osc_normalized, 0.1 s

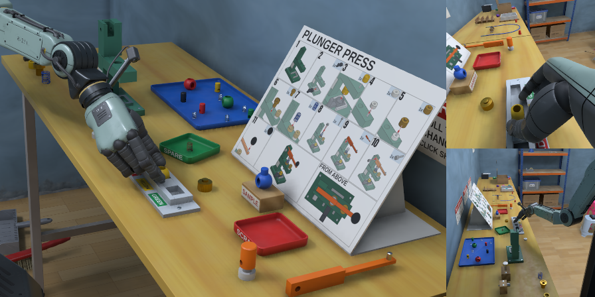R 125 -700 39, 46 -45 -77, -71 -70 0, 27, tips 20 25 148, 19 88 149, 8 53 84, -13 48 76. Camera -740 -1565 623, 71 58 -40, 65 -75 6

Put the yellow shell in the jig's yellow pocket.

[0.005, 0.003, 0.044, 0.000, 0.000, 0.000, 0.61, 0.005, 0.033, -0.006, 0.006, -0.026, -0.006, 0.000, -0.001, -0.007, 0.000, -0.001, -0.006]
